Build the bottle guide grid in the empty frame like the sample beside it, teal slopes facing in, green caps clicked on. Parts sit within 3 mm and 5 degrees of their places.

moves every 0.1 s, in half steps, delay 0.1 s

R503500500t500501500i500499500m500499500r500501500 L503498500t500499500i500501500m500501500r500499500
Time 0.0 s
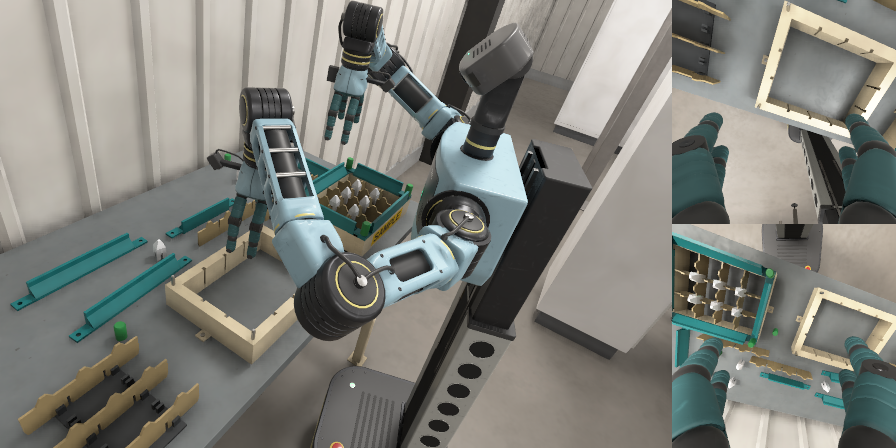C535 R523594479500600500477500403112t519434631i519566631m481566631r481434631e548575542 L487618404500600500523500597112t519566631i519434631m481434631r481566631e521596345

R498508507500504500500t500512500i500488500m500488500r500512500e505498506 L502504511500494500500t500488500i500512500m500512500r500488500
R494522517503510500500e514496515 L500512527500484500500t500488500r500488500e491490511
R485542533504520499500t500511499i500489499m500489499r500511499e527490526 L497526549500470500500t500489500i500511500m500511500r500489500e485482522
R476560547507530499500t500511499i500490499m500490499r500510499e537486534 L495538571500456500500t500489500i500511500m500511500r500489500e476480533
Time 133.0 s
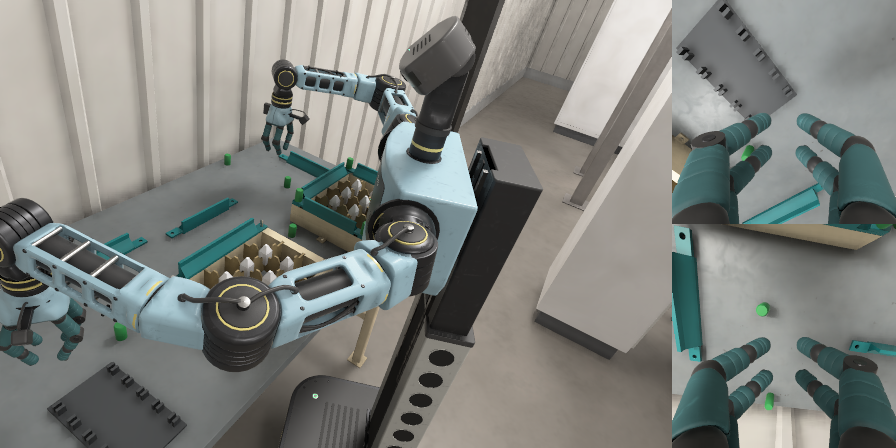C535 R486650552500600500459500409024t519480631i519520631m481519631r481481631e562599560 L416650356500600500405500469023t519520631i519480631m481480631r481520632e489605337

B492547424
B492549420
B493551418
B493552416
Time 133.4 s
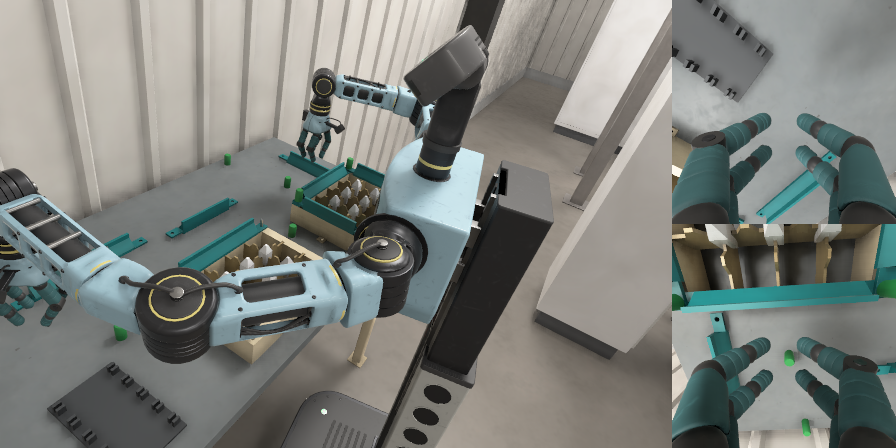C535 R515650548500600500440500420024t519480631i519520631m481519631r481481631e591599539 L403650373500600500400500491023t519520631i519480631m481480631r481520632e470605338

B492552416
B492551417
L503498497500500500500 B492550419
B493548422
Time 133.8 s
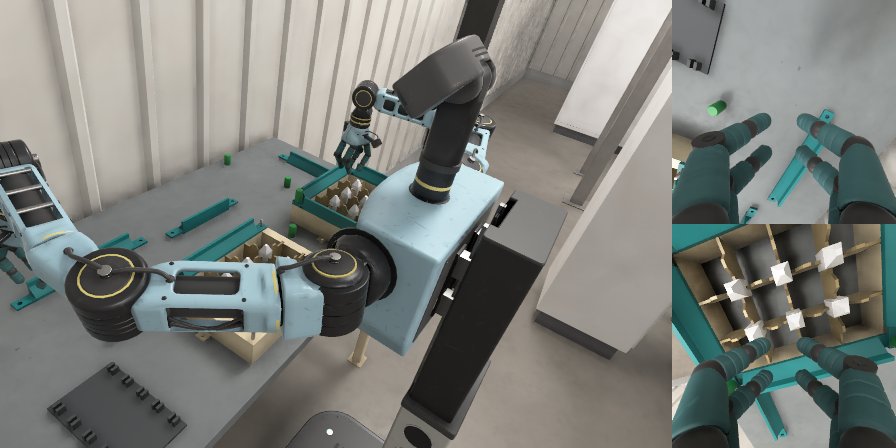C535 R544650537500600500422500437024t519480631i519520631m481519631r481481631e615599510 L392650394500600500401500516023t519520631i519480631m481480631r481520632e449605344

B493545427
B493542432
B493538438
B494534445
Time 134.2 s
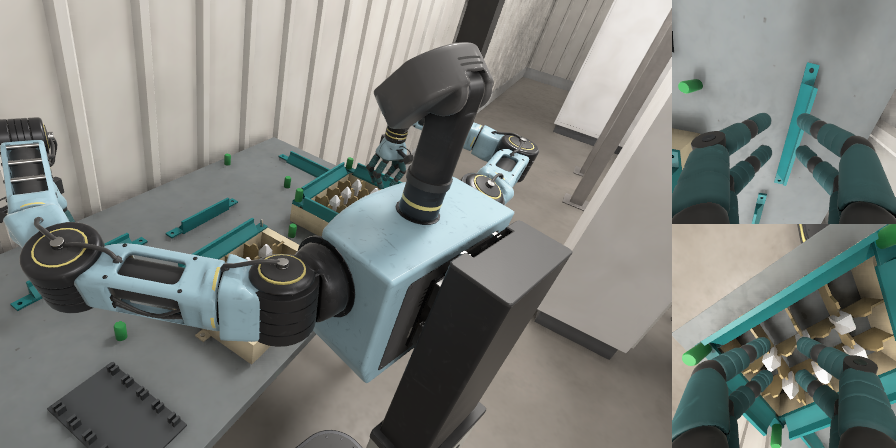C535 R567650521500600500410500456024t519480631i519520631m481519631r481481631e631599479 L388650415500600500407500537023t519520631i519480631m481480631r481520632e433605354

B495529453
B496524461
B496518470
B497513479
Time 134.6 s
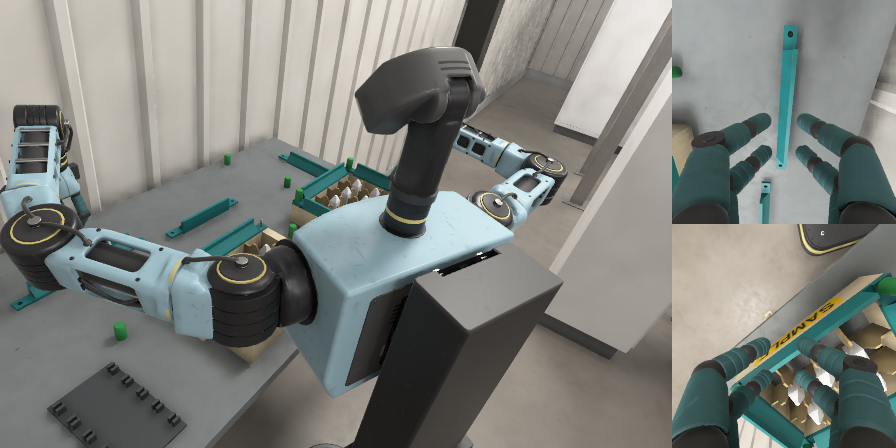C535 R580650508500600500405500469024t519480631i519520631m481519631r481481631e637599458 L387650429500600500413500550023t519520631i519480631m481480631r481520632e423605362

L504496499 B499507489
hold
hold
hold
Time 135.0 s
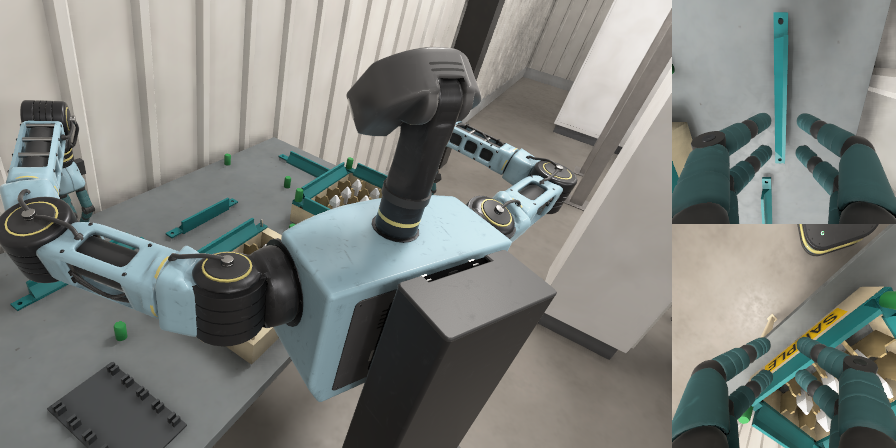C535 R583650504500600500404500473024t519480631i519520631m481519631r481481631e638599451 L388650433500600500415500553023t519520631i519480631m481480631r481520632e421605364

hold
hold
hold
hold
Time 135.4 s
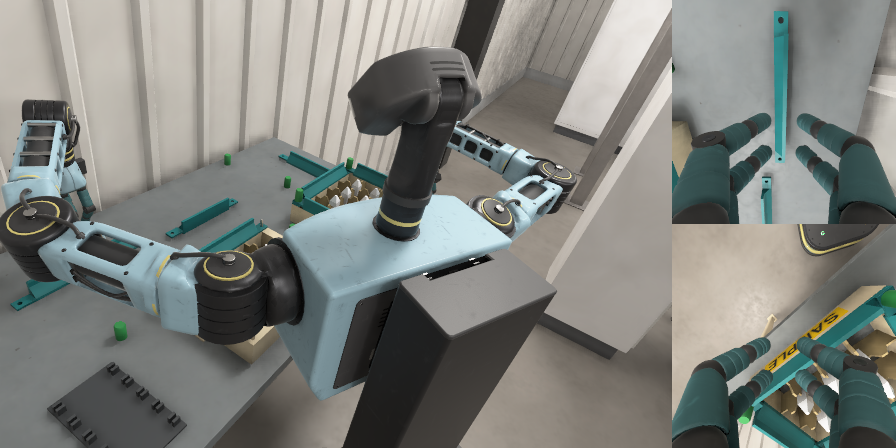C535 R583650505500600500404500473024t519480631i519520631m481519631r481481631e638599451 L388650433500600500415500553023t519520631i519480631m481480631r481520632e421605364

hold
L503518503
L504540504
L505564509500502500500
